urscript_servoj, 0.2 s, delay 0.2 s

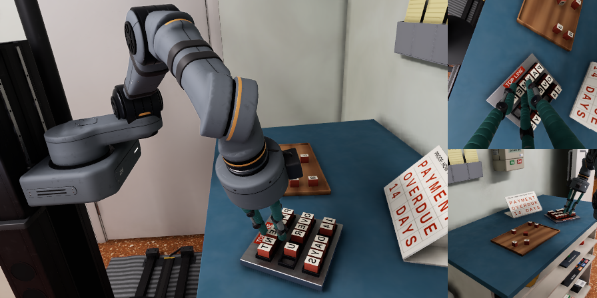R joints -21 80 48 71 -4 90 -65, 506 -224 49, 21 38 -90, 44 79 43, 26. Torso joints 697. Base. Camera 458 -711 424, -6 92 -39, 100 2 -9
servoj([-0.3714, 1.3969, 0.8443, 1.2376, -0.0635, 1.5631, -1.1333])
rq_move(204)
set_torso([0.697])
set_base([0.000, 0.000, 0.0000])

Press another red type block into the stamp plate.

servoj([-0.3811, 1.4059, 0.8551, 1.2430, -0.0531, 1.5429, -1.1312])
rq_move(255)
set_base([0.000, 0.000, 0.0002])
